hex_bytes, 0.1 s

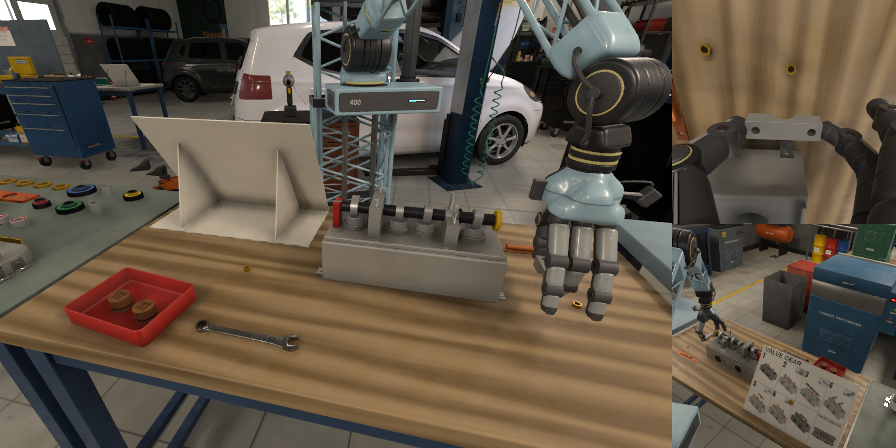R 365 324 455, -1 100 0, -23 0 -97, 75, tips 0 -51 176, 30 95 176, 0 48 178, -30 98 175. Base. Camera 394, 0 47 88, 100 0 0

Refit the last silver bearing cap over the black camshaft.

7F97FE7328008008009A68008008008008008008008008008007F0806800800800
